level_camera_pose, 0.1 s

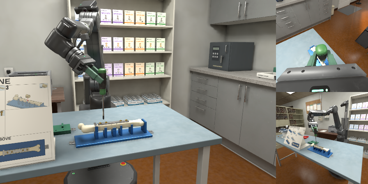R -138 130 820, 77 62 -15, -18 -1 -98, 33. Base. Camera 1227, 0 21 98, 100 -1 0
R465533455577562485482499402033 B500500500

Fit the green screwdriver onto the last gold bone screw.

R464532454579561497496499400000
